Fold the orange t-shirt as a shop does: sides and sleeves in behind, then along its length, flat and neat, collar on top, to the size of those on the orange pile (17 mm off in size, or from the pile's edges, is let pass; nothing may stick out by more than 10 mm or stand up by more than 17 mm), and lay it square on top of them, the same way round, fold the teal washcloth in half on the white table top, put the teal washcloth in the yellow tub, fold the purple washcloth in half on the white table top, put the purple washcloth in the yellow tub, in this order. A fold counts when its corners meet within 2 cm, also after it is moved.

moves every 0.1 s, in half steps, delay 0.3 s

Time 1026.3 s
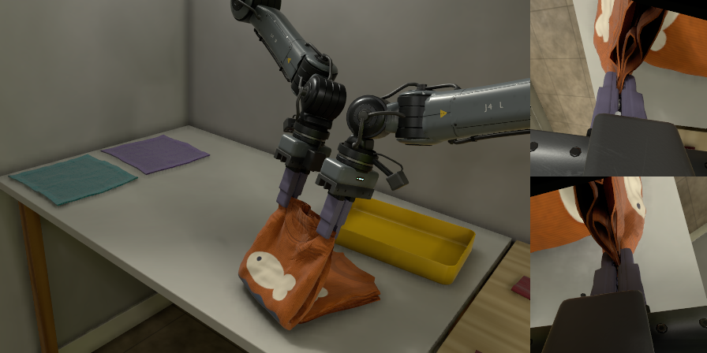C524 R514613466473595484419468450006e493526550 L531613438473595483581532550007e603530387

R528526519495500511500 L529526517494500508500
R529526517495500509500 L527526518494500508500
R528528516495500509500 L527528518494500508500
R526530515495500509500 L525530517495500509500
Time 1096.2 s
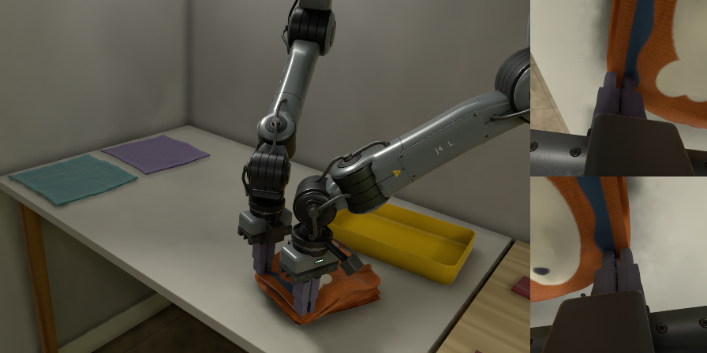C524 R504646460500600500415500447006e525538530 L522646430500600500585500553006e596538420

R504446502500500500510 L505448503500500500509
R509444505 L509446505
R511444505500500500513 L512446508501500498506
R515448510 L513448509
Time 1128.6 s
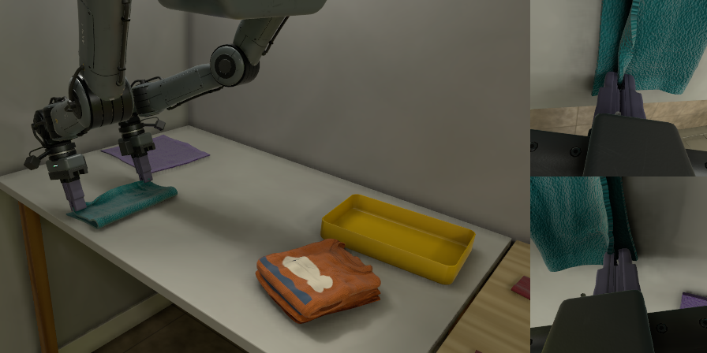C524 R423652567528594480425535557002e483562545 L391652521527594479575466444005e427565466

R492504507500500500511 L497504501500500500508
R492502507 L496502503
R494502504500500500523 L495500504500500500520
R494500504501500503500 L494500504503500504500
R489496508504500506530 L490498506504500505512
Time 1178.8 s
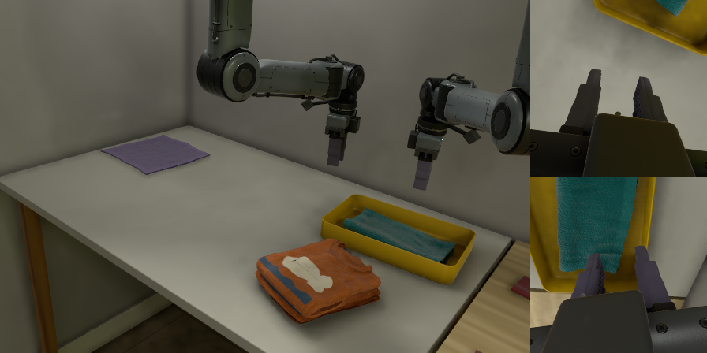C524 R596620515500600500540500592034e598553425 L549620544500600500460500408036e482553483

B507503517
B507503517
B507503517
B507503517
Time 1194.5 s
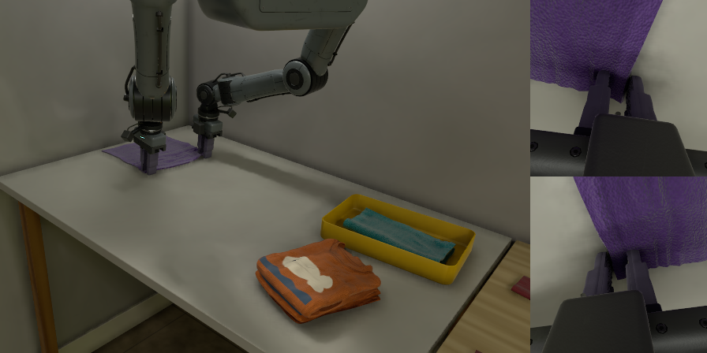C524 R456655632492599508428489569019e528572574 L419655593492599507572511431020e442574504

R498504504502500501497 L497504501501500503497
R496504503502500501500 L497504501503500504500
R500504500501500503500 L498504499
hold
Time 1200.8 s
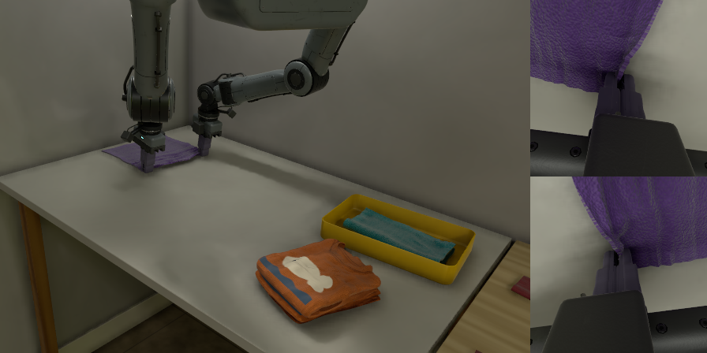C524 R455655633488599511429483568003e530572573 L417655594488599511571517432005e441574503

R510486489505500507500 L510488489505500507500
R508490488505500507500 L510494489506500505500
R506496488 L507496490
R503498495502500501500 L505498496502502501500
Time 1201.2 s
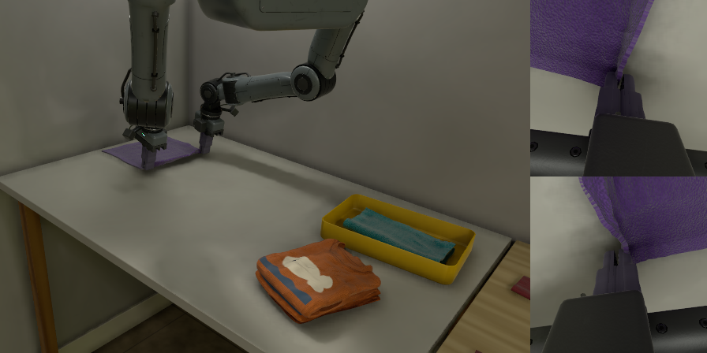C524 R457652632484597515430478568003e536575570 L419652593484597515570522433004e441576497

hold
hold
hold
R502502496 L502500496
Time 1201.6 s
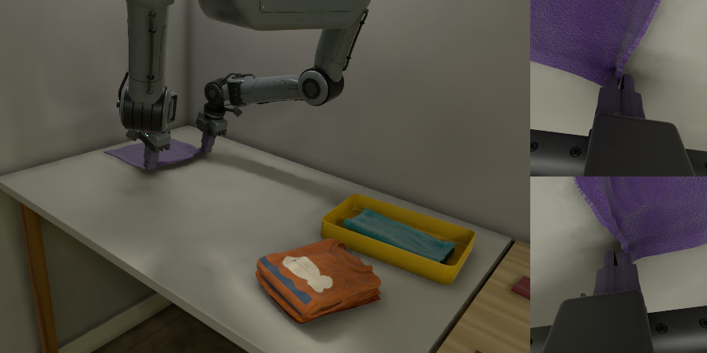C524 R458651630482597517430475567003e538575568 L420651591482597518569526433004e441576494

R506500492502502501500 L504500493
R513500484 L510500485
R516502477 L515500479
R523502469 L522502471501502503500
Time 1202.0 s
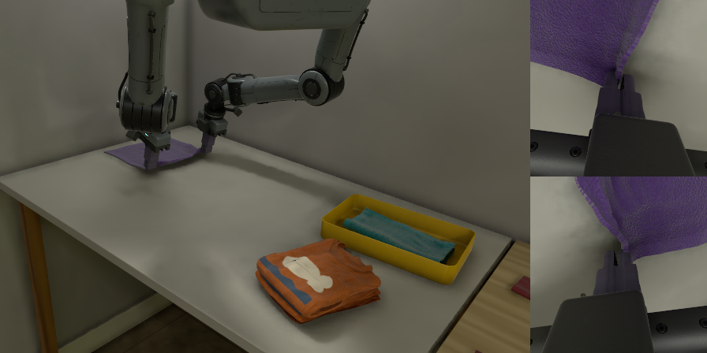C524 R458651630482597518431474567003e538575568 L420651591482597518569526433004e441576494

R528500463500502500500 L526502466
R534500455501504503500 L531502457500502500500
R536500451 L534500455500504500500
R537500449502502501500 L534500452
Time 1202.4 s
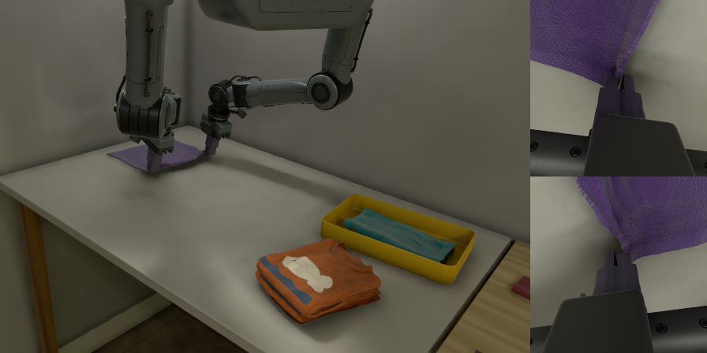C524 R462650624481597519431474568003e544577564 L424651586481596519568527432004e441577489

R537500449 L534500452502502501500
R537502449500504500500e547498466 L533500454502502501500
R538502448 L534500452500504500500
R536500447500504500500 L532500451
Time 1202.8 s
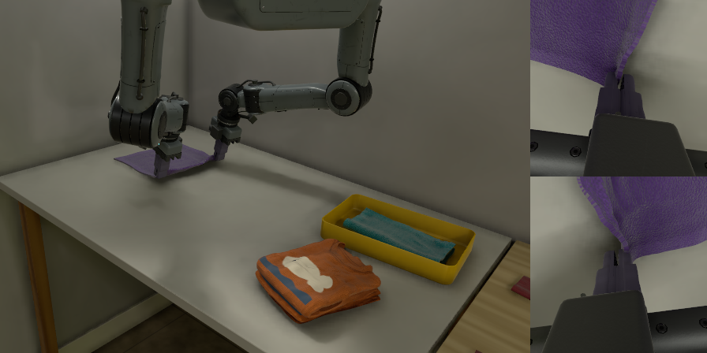C524 R470650613481596520433472569003e555578557 L431651576481596519567527431004e440578479

R537500449 L534500452500502500500
R535500448500502500500 L534502452500504500500e495494461
R535500448500504500500 L532502451
R536500447 L532500451500502500500
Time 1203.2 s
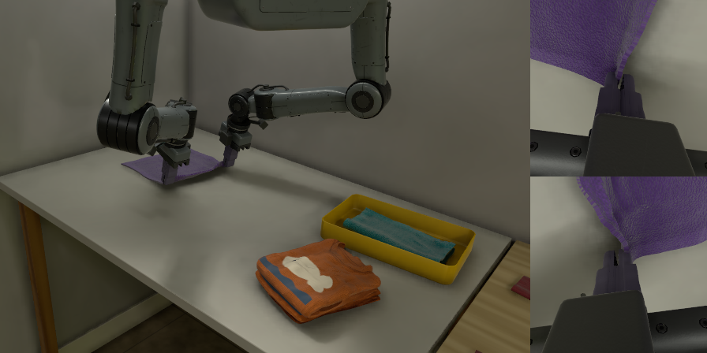C524 R479650602481596520435472571003e566577550 L439650565481596520566528430004e438577468

R536502447500502500500 L531500453500504500500
R536502447500504500500 L531500453
R534500448e539484490 L531500453500502500500
R531500453500502500500e533486492 L529500456500504500500
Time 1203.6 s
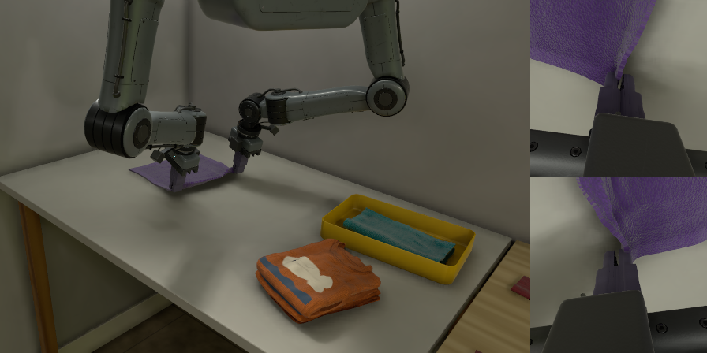C524 R487650590482596521436472572003e577574547 L446650554482596521564528428004e436576460

R526500457500504500500 L524502461
R523500469 L520502470
R517500475 L515500476500502500500
R512502481 L508500484
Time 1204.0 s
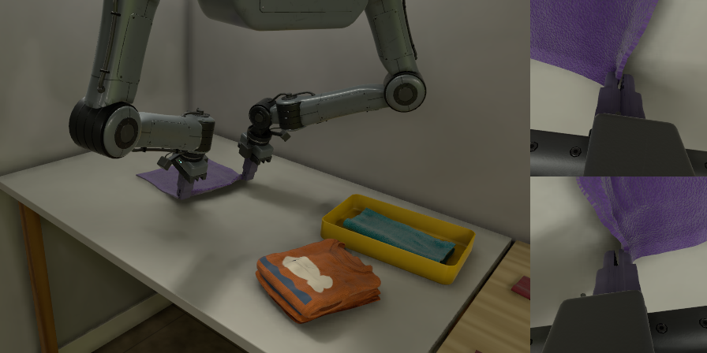C524 R494650579482596521438472573003e586570546 L452651544482596521562528426004e432573454

R505500489 L505500491
R502500496 L504500497
R500500500500502500500
R500500500
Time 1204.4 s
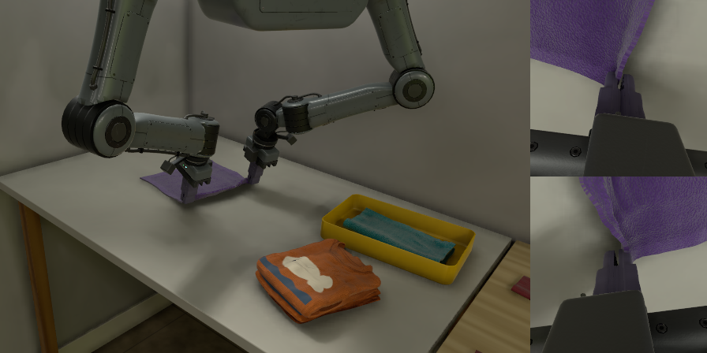C524 R497650573482596521439472574003e590568547 L455651539483596522561528426004e430572452

hold
hold
hold
hold
R499500502
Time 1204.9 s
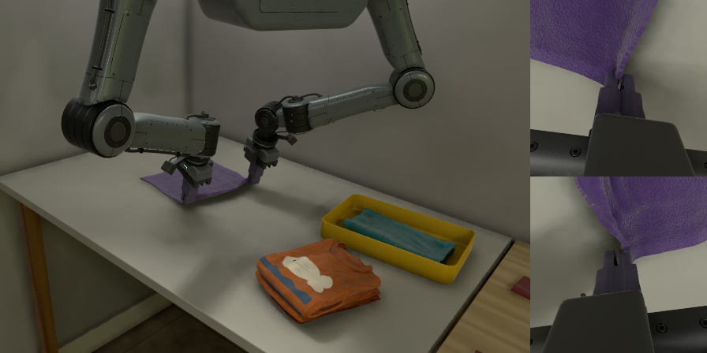C524 R497650573483596521439472574003e590568547 L455651539483596522561528426004e430572452

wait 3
R499496502 L497498501498500499500
R497494505498500499500 L495494504
R493488510496500498500 L493488510498500499500
R489482512496500498500 L489482512496500498500
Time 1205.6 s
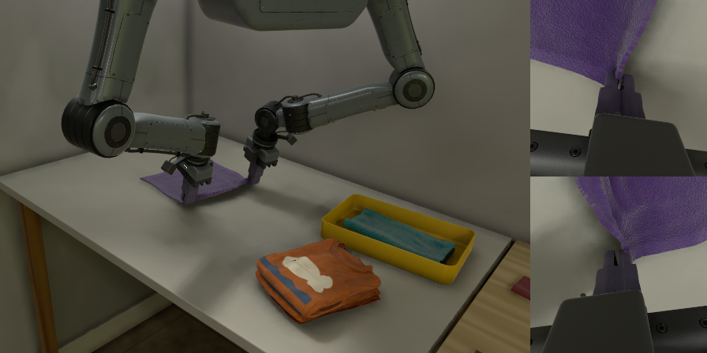C524 R497650573483596521439472574003e590568547 L455651539483596521561528426004e430572452

R485474517496500495500 L485476517496500495500
R483470520494500495500 L482470522494500495500
R478470525494500495500 L480468526494500495500
R477470527492500494500 L478470529492500494500
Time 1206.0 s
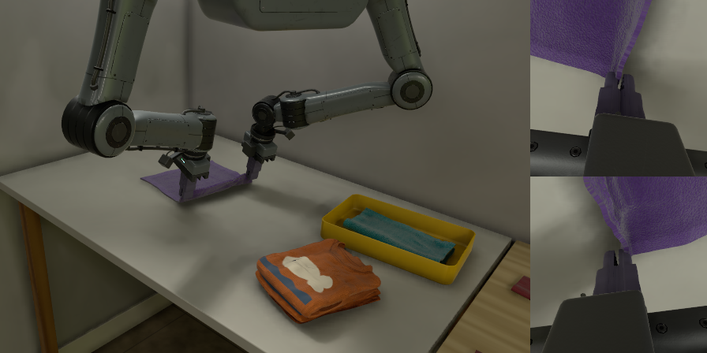C524 R496647576484597519438475575003e589569546 L453647541484597519562525425004e430572452

R476470528492502494500 L476472528492500494500
R476470528492502494500 L476470528492500494500
R476470528492500494500 L476468528492500494500
R476470528492500494500 L476468530492500494500
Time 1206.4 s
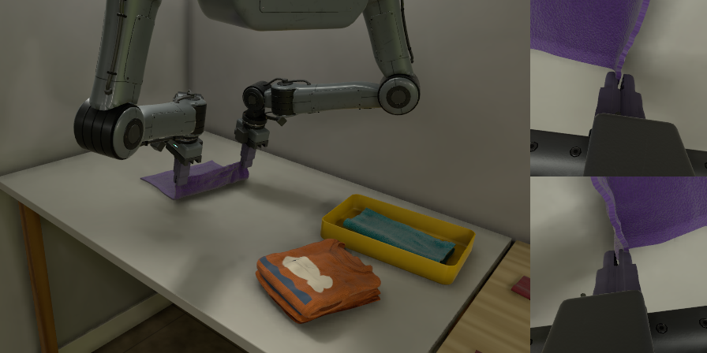C524 R491640581488598514438482576003e583572544 L449641547489598514563518424004e434574453

R476470528491500491500 L476470530492500494500
R476472528489500490500 L476472530490500493500
R476478530489500490500 L476478530488500492500
R476486528489500490500 L476486530488500492500
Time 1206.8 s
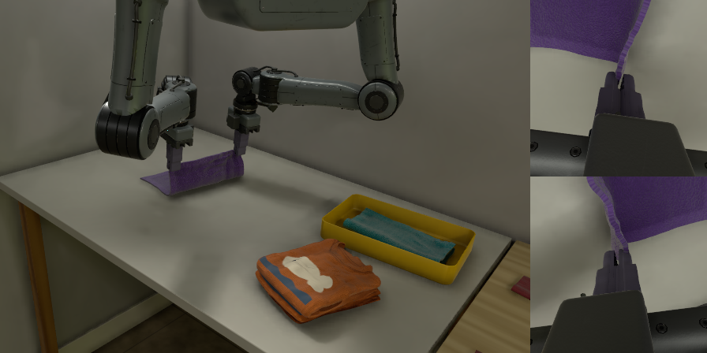C524 R486633587493599508437490577003e572575542 L444634553494599508563510423004e440576459

R476498528488500492500 L476500528488500492500
R476510528488500492500 L476510528489500490500
R476520528491500491500 L476520528489500490500
R478528529491500491500 L476528530488500492500
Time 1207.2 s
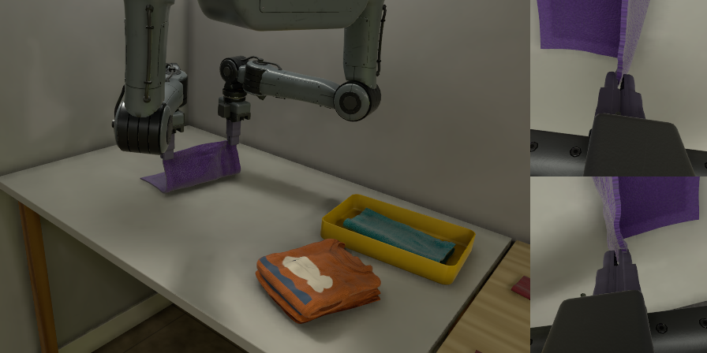C524 R481629594501600499437501577003e558578545 L438630560500600500563500423004e445578470

R476532528489500490500 L476532530490500493500
R476532528488500492500 L475532528490500493500
R476532528488500492500 L475532528488500492500
R476534528489500490500 L476534528489500490500
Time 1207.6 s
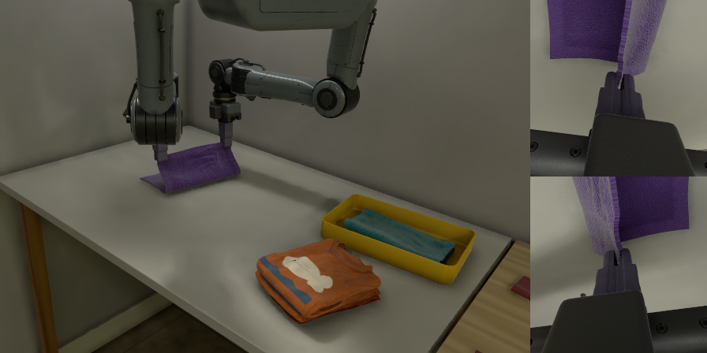C524 R475636601508599490437513577003e542578552 L432636567508599490563487423004e449578485

R476534528491500491500 L476534530491500491500
R476534528490500493500 L476534530490498493500
R480532526490500493500 L477530527490500493500
R481526524492500494500 L481526524492500494500
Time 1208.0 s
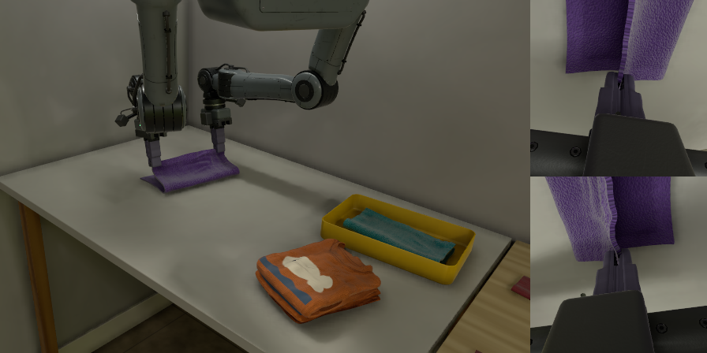C524 R469643607515597482438524575003e530575561 L427643574515597482561476425004e448575500

R485522517494500495500 L484522519494500495500
R489518512494500495500 L489518512496500495500
R493510510 L494512508496500498500
R495506506498500499500 L495506504
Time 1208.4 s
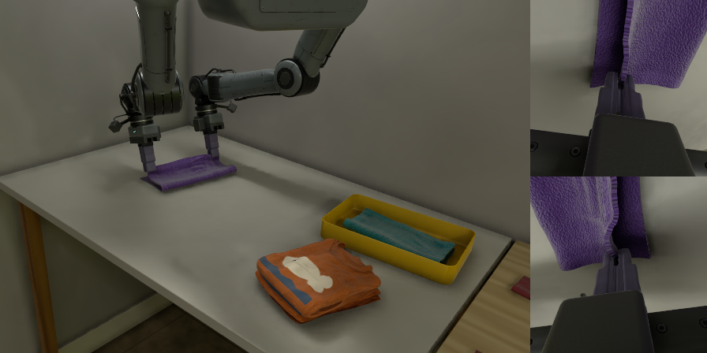C524 R465649613520595475440532573003e520570569 L423650579520595475560468427004e443571512

hold
L500502500
hold
hold
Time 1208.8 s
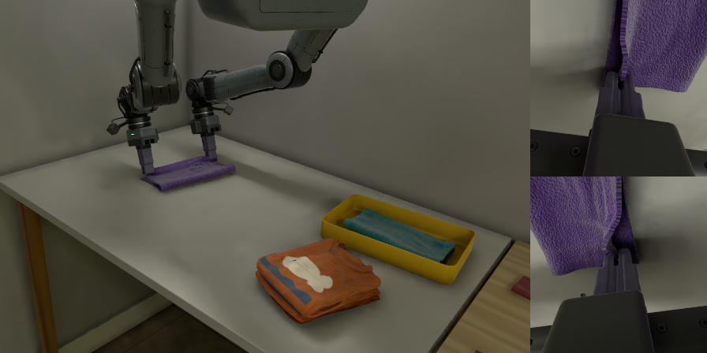C524 R464651614522594474440534573003e517568573 L422651580521594474560466427004e442569516

R495500502 L496500498
R490502502 L493502496
R488502501 L490504497
R491504500500500500510 L492504498500500500509
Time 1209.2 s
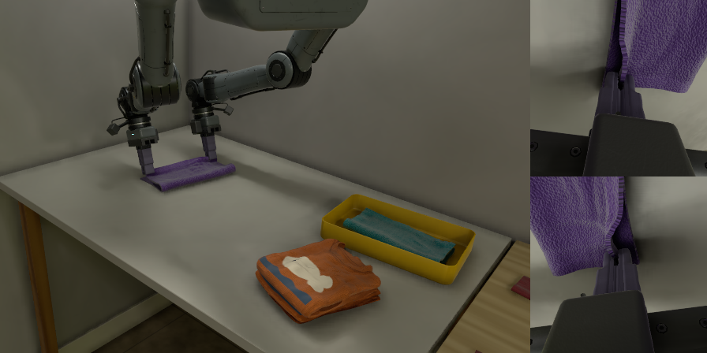C524 R464651614522594474440534573003e517568573 L422651580521594474560466427004e442569516

R496504500 L496504500
R496502503500500500523 L496502503500500500521
R495500506504500502500 L495500506502500501500
R490498511506500505533 L493498510505500503518
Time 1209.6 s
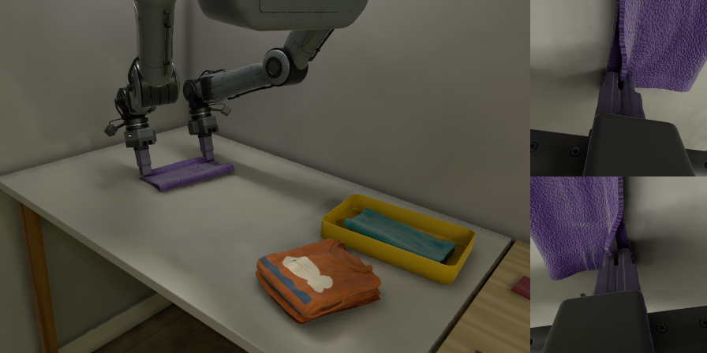C524 R462652614522594474440534573003e514567574 L420652580521594474560466427004e441569516

R492496512506500505500 L492496512508500506500
R492496512506500505500 L490496511508500506500
R489494512508500506500 L489492512508500506500
R489490512510500507500 L489490512509500509500
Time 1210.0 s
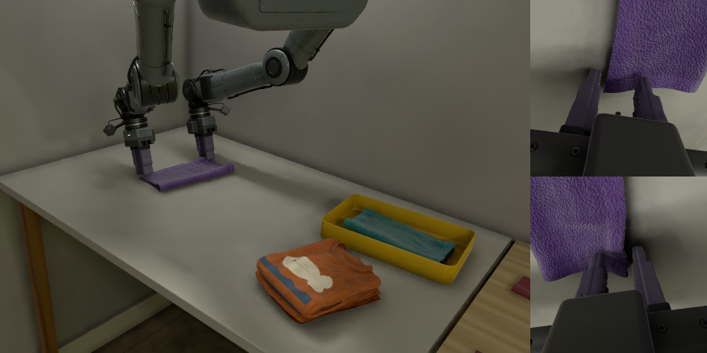C524 R460651616519595477439530574036e515567574 L418652582519595477561470426036e441569516

R492486512510500507500 L492486512509500509500
R496482507508500506500 L495482506508500506500
R496478503506500505500 L498478504505500503500
R499478497 L501478498504500502500
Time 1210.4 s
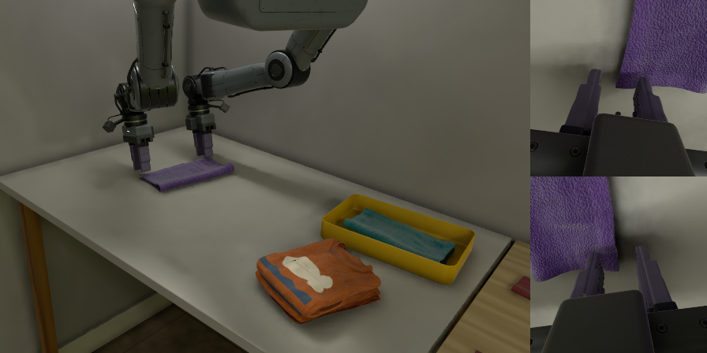C524 R458649619514598484438522575036e517568573 L416650584513598483562479425036e441570513

R501486498501500503500 L501486498
hold
hold
R500500500
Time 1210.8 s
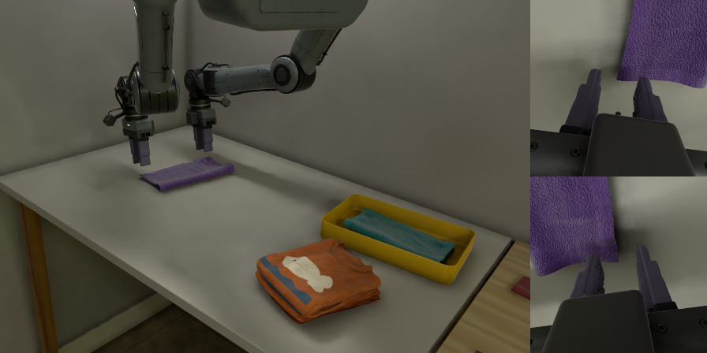C524 R458645619511598486437518576036e519570570 L416645585511598487562482424036e442571510

hold
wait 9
R504502493 L505502496502500501500
R506506488502500501503 L510506489503500504503
R512512481504500502500 L514512487
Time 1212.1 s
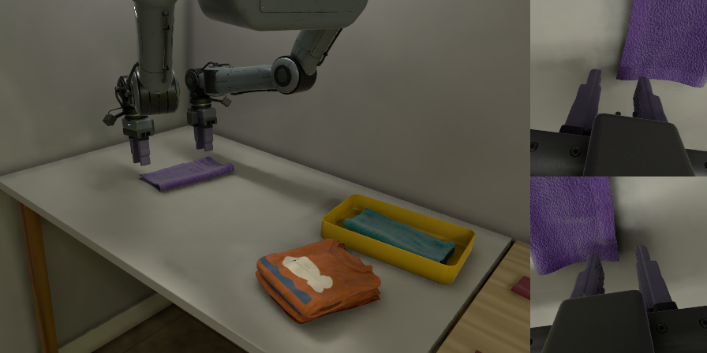C524 R458645619511598486437517576036e520570570 L416645584511598486562482424036e442572510

R511516483504500502504 L514516487504500502504
R508518488504500502500 L509518491504500502500
R505520491503500504500 L505520494503500504500
R503520495503500504500 L505520496
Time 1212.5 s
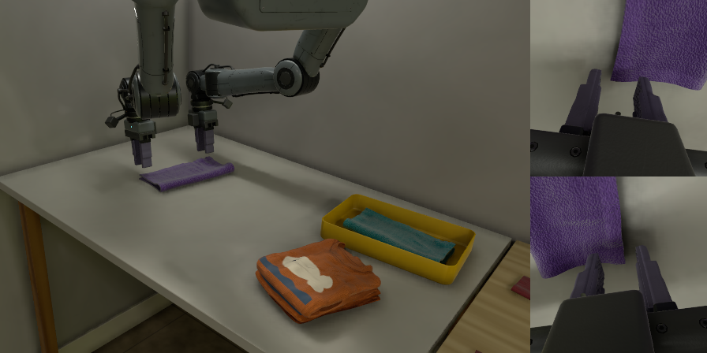C524 R459646616510599488437516576036e522572567 L418647583510599488563484424036e444573507

R503518499 L502516496502500501500
L500508500
hold
R498500499
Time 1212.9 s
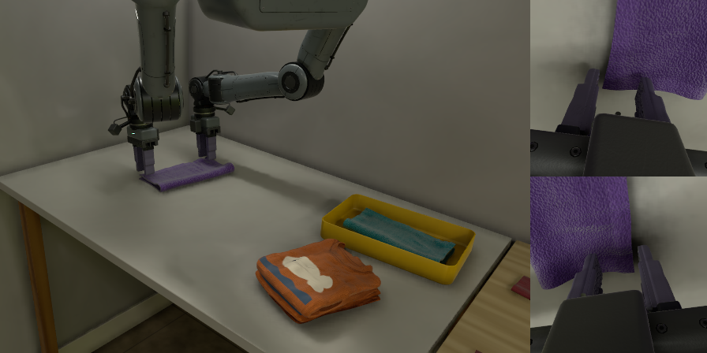C524 R461651614508599490437513577040e525573565 L419652581508599490563487423040e445574505

hold
hold
hold
R500506500 L500506500
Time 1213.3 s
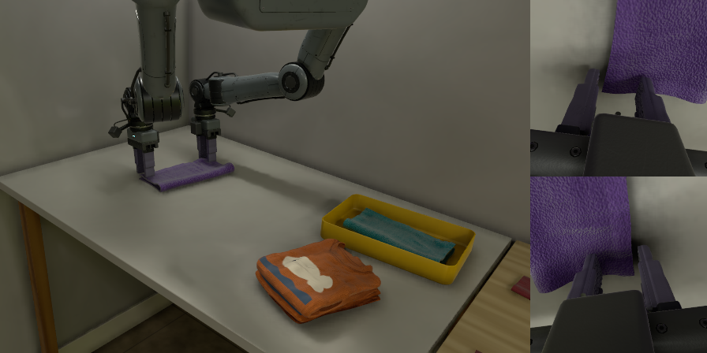C524 R461652614508599490437512577040e525573565 L419652581508599490563487423040e445574505

R500512500 L500510500
R500514500 L502512501
R500512500 L501510503
L500508500
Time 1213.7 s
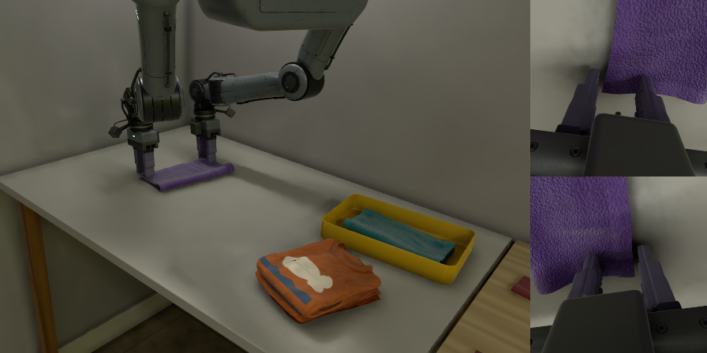C524 R461653614508599490437512577040e524573566 L419653581508599490563487423040e445574505

hold
hold
hold
R503502499500500500495 L502502496500500500494
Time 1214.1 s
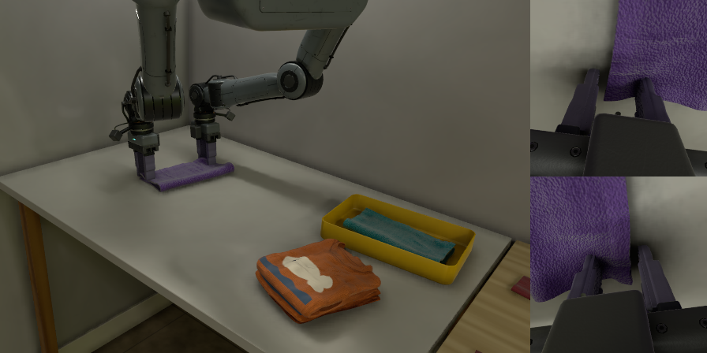C524 R461655614508599490437513577040e524573566 L420655581508599490563487423040e445573506

R505504494499500497500 L505504494498500499500
R506504492496500495489 L506504492496500495489
R506502492496500495500 L506504492496500495500
R505502494495500497492 L505502494495500497492
R508504493495500497500 L507504490495500497500
R505504494496500495494 L506506492496500495494
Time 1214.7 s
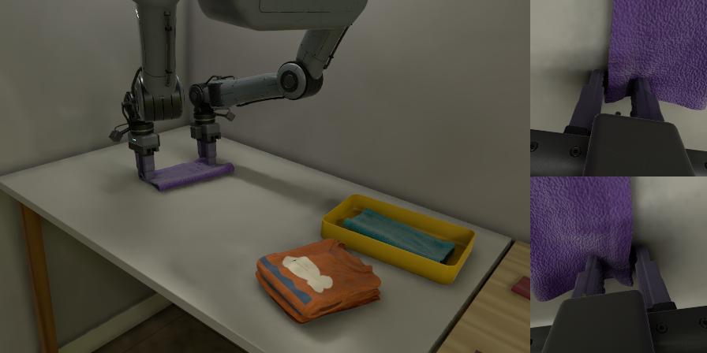C524 R462655613510599488437515576029e524573566 L420655580510599488563485424029e445573506

R506504492496500495500 L506504492494500495500
R505504494496500495497 L506504492494500495497
R508504493496500495500 L507506490496500495500
R508506493496500495500 L505506491495500497500
